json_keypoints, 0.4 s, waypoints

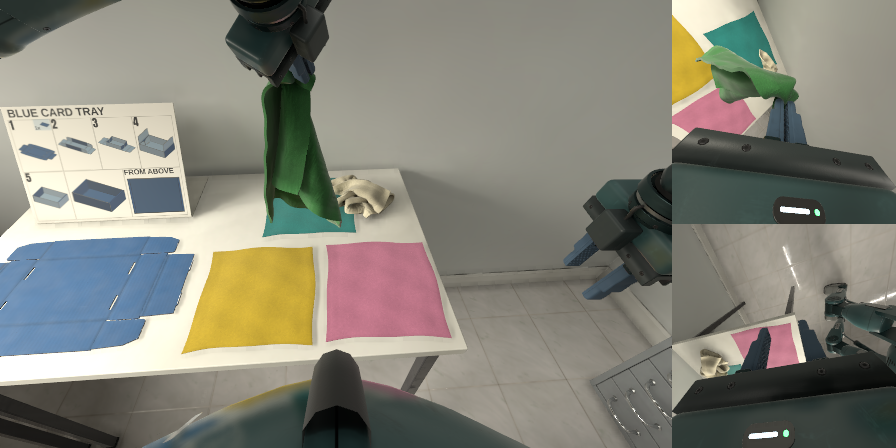R 338 -331 1030, 10 -1 -100, -100 0 -10, 40. L 526 44 1225, 71 -11 -70, 55 -55 64, 3. Base. Head 0 45. Camera 111 0 1349, 71 0 -70, 0 -100 0
{"right": {"points": [326.8, -330.6, 1149.3, 368.1, -331.3, 1032.7, 308.7, -331.3, 1027.0]}, "left": {"points": [441.7, 57.0, 1308.6, 532.9, 37.6, 1232.1, 520.1, 50.4, 1217.2]}, "base": [0.0, 0.0, 0.000], "head": [0.002, 0.781]}

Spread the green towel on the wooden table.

{"right": {"points": [326.4, -330.6, 1149.3, 368.0, -331.3, 1032.8, 308.6, -331.3, 1027.0]}, "left": {"points": [433.6, 70.4, 1335.3, 525.9, 44.9, 1262.3, 518.7, 59.6, 1250.8]}, "base": [0.0, -0.2, -0.001], "head": [0.002, 0.779]}
